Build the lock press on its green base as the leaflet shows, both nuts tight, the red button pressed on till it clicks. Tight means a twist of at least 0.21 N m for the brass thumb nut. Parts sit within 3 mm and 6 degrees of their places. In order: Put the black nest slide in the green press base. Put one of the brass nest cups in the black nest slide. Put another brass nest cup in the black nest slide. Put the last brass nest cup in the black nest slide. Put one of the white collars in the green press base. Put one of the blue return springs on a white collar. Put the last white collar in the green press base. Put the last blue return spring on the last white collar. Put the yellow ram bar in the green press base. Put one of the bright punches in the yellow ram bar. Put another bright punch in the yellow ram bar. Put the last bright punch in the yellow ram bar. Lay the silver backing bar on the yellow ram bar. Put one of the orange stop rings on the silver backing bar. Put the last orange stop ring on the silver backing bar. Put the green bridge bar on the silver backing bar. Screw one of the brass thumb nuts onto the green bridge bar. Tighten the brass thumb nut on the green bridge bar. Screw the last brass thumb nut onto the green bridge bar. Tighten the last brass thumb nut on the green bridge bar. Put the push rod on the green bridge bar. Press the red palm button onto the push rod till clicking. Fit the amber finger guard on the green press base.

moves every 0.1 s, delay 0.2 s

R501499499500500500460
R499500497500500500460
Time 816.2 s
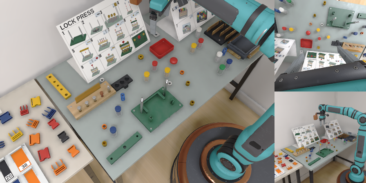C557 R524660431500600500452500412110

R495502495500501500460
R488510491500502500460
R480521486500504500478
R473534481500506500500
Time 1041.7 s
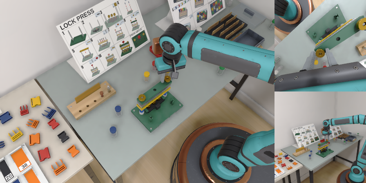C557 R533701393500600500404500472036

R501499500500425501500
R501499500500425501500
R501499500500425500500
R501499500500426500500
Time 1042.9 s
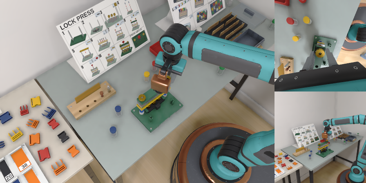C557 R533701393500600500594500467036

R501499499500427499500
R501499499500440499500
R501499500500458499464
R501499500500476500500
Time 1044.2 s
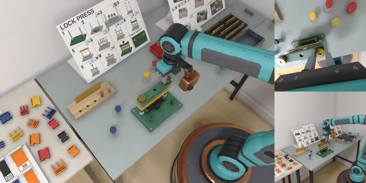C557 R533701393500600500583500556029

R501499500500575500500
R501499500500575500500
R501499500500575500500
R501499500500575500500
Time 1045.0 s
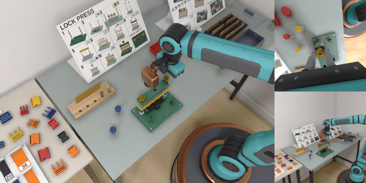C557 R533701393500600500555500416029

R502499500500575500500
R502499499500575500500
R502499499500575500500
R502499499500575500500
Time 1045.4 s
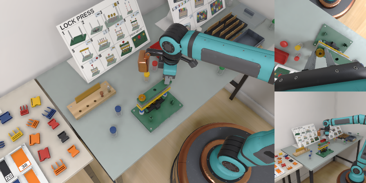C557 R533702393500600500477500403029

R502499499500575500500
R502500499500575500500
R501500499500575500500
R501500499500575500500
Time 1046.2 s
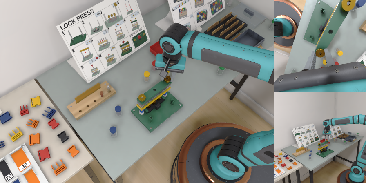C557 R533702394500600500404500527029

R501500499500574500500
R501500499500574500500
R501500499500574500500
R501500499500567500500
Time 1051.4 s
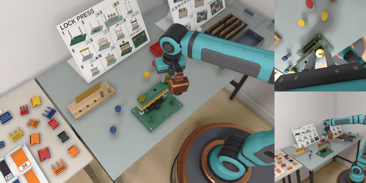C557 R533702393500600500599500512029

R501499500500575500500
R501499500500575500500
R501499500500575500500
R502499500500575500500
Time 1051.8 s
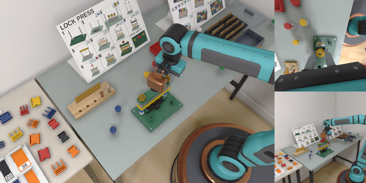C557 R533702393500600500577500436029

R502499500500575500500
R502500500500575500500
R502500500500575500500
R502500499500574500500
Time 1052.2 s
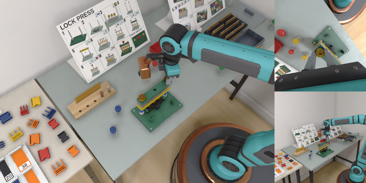C557 R533702393500600500507500400029

R502500499500574500500
R502500499500574500500
R502500499500575500500
R502500499500575500500
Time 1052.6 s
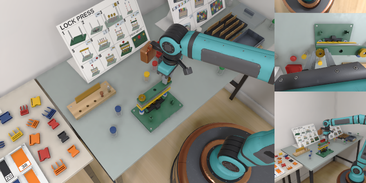C557 R533702394500600500433500426029

R501500499500575500500
R501500499500575500500
R501500499500574500500
R501500499500574500500
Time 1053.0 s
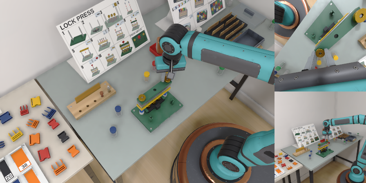C557 R533702394500600500400500498029

R501500499500574500500
R501500499500575501500
R501500499500575501500
R501500499500575501500
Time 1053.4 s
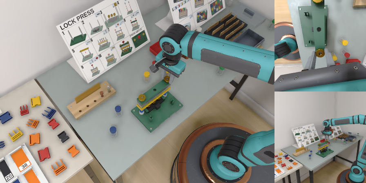C557 R533702394500600500429500571029

R501500499500574500500
R501500499500566500500
R501500499500550500500
R501499499500531500510
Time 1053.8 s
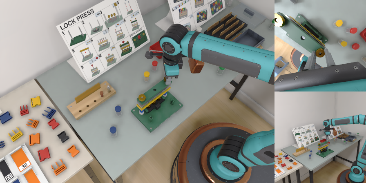C557 R533702393500600500502500600029

R501499500500516500507
hold
hold
R500499499500490500500
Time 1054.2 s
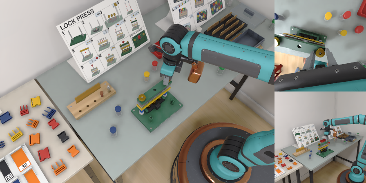C557 R533702393500600500538500593036

R501499499500468500500
R501499499500446500500
R501499500500432500500
R501499500500427500500
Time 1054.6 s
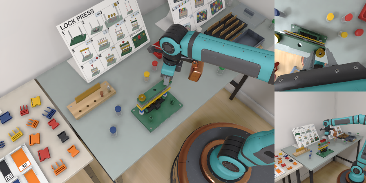C557 R533702393500600500523500597036

R500499500500425500500
R501499499500425500500
R501499499500425500500
R501499499500425500500
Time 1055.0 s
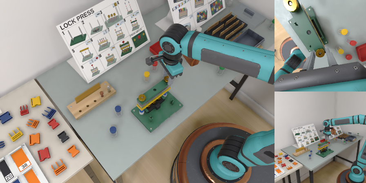C557 R533702394500600500447500585036

R501499499500425501500
R501499500500425501500
R501499500500425501500
R501499500501425501500
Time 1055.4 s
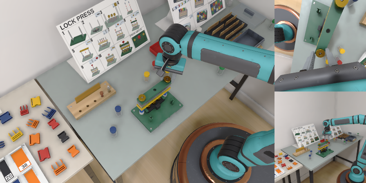C557 R533702393500600499402500520036

R500499499501425500500
R501499499501425500500
R501499499500424500500
R501499500500424500500
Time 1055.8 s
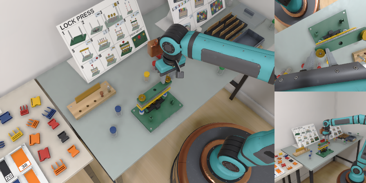C557 R533702393500600500418500443036

R501499500499425500500
R501499500500425500500
R501499500500425500500
R501499500500425500500
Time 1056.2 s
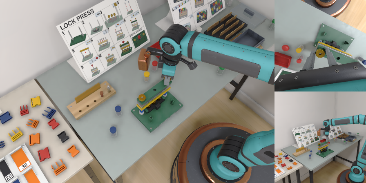C557 R533702393500600500476500403036

R501499499500433500500
R500499499499450500500
R500499499499469500464
R500499500500485500500
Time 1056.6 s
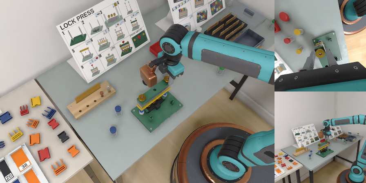C557 R533702393500600501554500416036

R501499500500494500500
hold
hold
hold
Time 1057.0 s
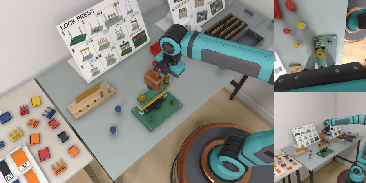C557 R533702393500600500575500433028

R501499500500522500500
R501499499500544500500
R501499499500564500500
R501499499500571500500
R501499499500573500500
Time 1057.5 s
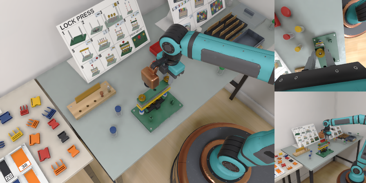C557 R533702393500600500555500417028

R501499500500574500500
R501499500500574500500
R501499500500574500500
R501499499500574500500
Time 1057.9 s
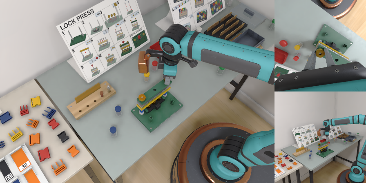C557 R533702393500600500480500402028

R501499499500574500500
R501499499500572500500
R501499499500566500500
R501499499500558500500
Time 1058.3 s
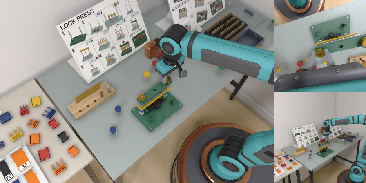C557 R533702393500600500416500446028

R501499499500553500500
R501499499500550500500
R501499499500549500500
R501499499500548500500
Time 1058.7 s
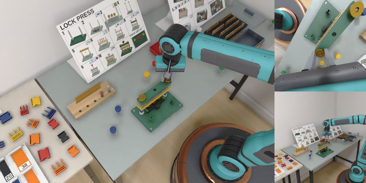C557 R533702393500600500400500508028

R501499499500548500500
R501499499500547500500
R501499500500535500500
R502499500500521500500
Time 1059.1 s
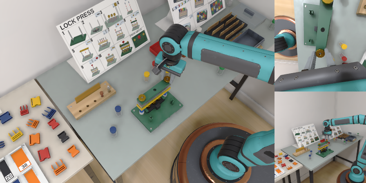C557 R533702393500600500417500556029

hold
hold
hold
hold
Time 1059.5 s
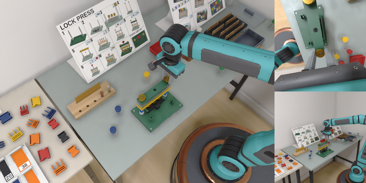C557 R533702393500600500432500574028

R501499499500501500510
hold
hold
hold
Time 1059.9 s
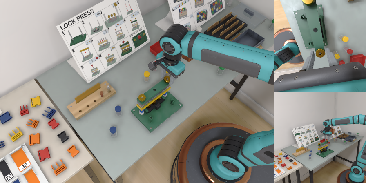C557 R533702393500600500433500574038

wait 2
R501491500
R498484500
R484477501
R468477502
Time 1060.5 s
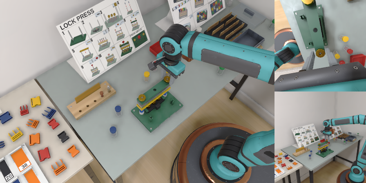C557 R533702393500600500433500575038

R448486503
R435497504500498500487
R428507504500493500500
R427513504500486500500
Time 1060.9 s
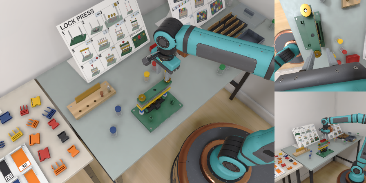C557 R525695394500600500433500575038

R432516504500473500500
R439516503500460501500
R446515503500451501500
R451514502500446501500
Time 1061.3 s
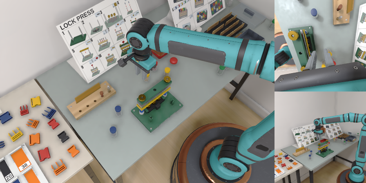C557 R506698396501600500427500569025

R454515502500445501500
R455516502500445501500
R455520503500446501500
R455522503500448501500
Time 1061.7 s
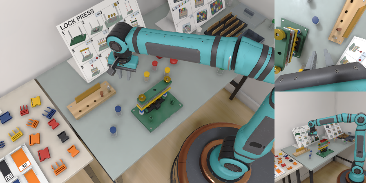C557 R486703397501600500401501517025

R464524502500457500500
R475522502500469500500
R487515501500482501500
hold
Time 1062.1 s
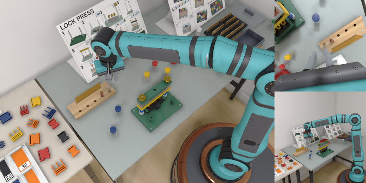C557 R472710398501600500408501462025

hold
hold
R501499500
hold
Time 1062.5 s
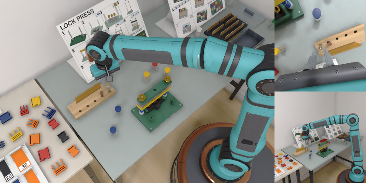C557 R469714398500600500415500448025

R501501500
R501506500
R501513500
R501522500
R501526500
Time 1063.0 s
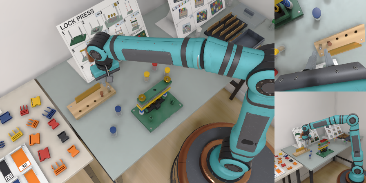C557 R469715398500600500415500448025

R501525500
R501519500
R501511500500500500500
R501506500
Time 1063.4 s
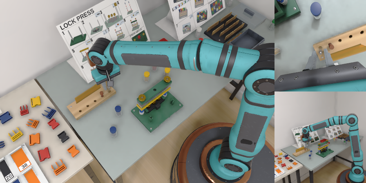C557 R469723398500600500415500448025

hold
hold
R501499500500500500475
hold
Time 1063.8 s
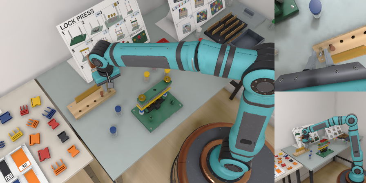C557 R469726398500600500415500448025

hold
hold
hold
hold
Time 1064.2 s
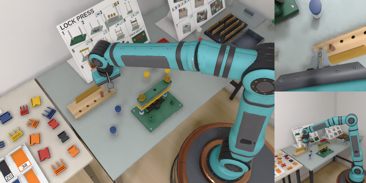C557 R469726398500600500415500448010

R501492499
R501484499
R502473499
R505464499
R515454496500499500500
R527446492
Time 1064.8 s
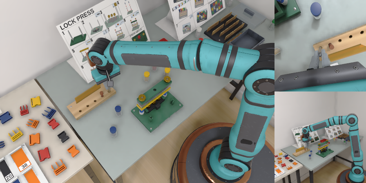C557 R469722398500600500415500448010

R541444487500498500500
R552447484500498500500
R560455482
R566462480500498500500
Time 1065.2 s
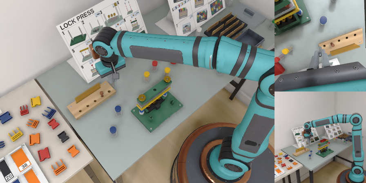C557 R477705395500600500415500447010

R569467479500498499500
R570471478500497499500
R570476478
R566483479
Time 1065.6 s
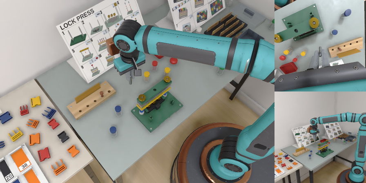C557 R497694389500600500416500445010

R553493484500499500500
R537502489
R520506494
hold
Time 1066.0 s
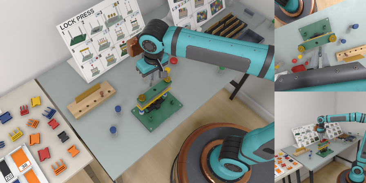C557 R516689383500600500418500443010

hold
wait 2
R501502499
R501506499
R501510499
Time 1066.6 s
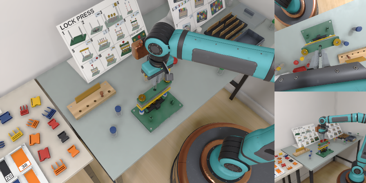C557 R520690382500600500418500443010

R501512499499500499500
R501513499
R500515500
R500516500
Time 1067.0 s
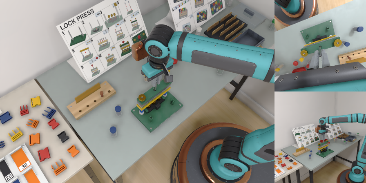C557 R520693382500600500418500443010

R501517500
R501514499
R501510499
hold
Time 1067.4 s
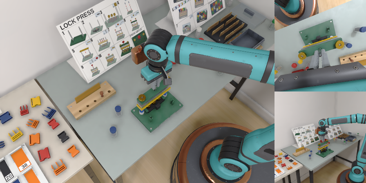C557 R520698382501600499418500443010

R501502500
R501500500
hold
hold
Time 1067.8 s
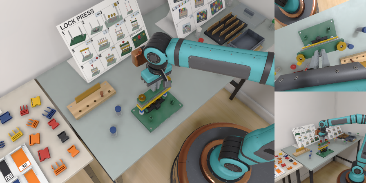C557 R520701382501600499418500443010

R501500500501500500510
hold
hold
R501499499
R501495499
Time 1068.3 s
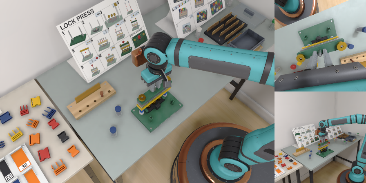C557 R520701382501600499418500443020

R501489499
R502480501
R503470505
R507469516
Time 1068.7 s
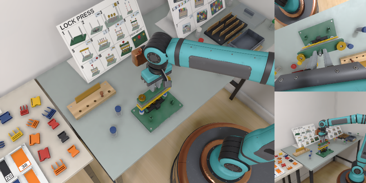C557 R520700382501600500418501443020

R515477531500499500500
R521491546500499500533
R527504556
R528513561
